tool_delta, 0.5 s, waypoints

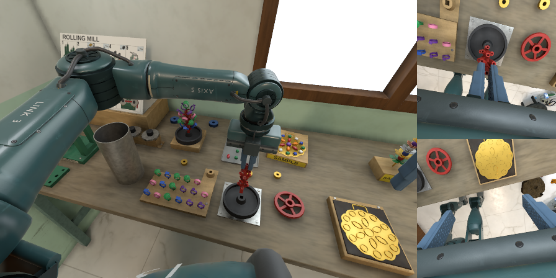R 382 260 169, 0 100 0, 96 0 -27, 110. L 100 363 314, 0 100 1, 97 0 -25, 8. Base. Head 16 41. Camera 546, 0 66 75, 100 0 0

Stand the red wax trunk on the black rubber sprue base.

R500500500 L497504514500500500499
